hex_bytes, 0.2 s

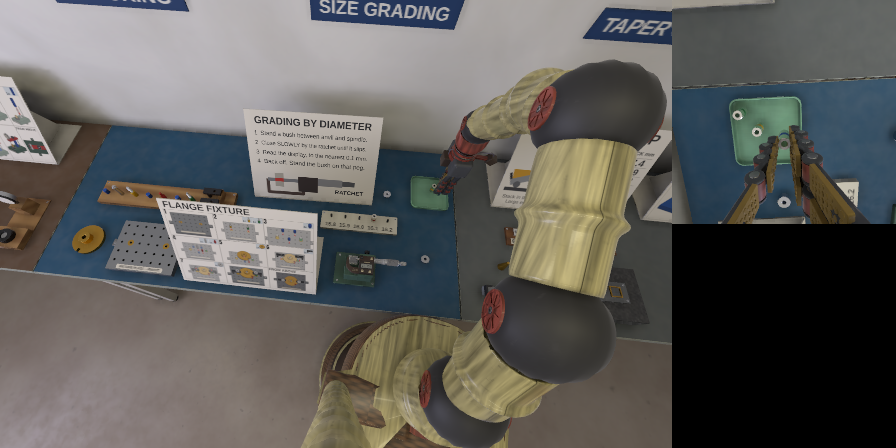R 343 830 509, 0 100 1, -12 1 -99, 14. Camera 937, 0 91 41, 100 0 0

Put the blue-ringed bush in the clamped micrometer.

68C9817647CA7F7802FFF
